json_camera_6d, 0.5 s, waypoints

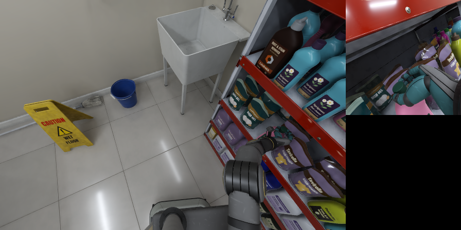R 533 74 709, 49 -58 65, 85 47 -21, 26, tips 13 20 104, 20 58 106, 6 58 105. Base. Head 85 60. Camera 1541, 0 -50 -87
{"arm": {"position": [0.533, 0.074, 0.709], "rotation": [0.185, -0.662, -0.727, 0.854, 0.474, -0.215], "gripper": 0.026, "thumb": [0.013, 0.020, 0.104], "index": [0.020, 0.058, 0.106], "middle": [0.006, 0.058, 0.105]}, "base": [0.000, 0.000, 0.000], "head": [1.483, 1.046]}

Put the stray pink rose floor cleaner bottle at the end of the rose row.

{"arm": {"position": [0.533, 0.065, 0.694], "rotation": [0.185, -0.662, -0.727, 0.854, 0.474, -0.215], "gripper": 0.010, "thumb": [0.015, 0.037, 0.100], "index": [0.019, 0.048, 0.103], "middle": [0.005, 0.048, 0.102]}, "base": [0.000, 0.000, 0.001], "head": [1.483, 1.046]}
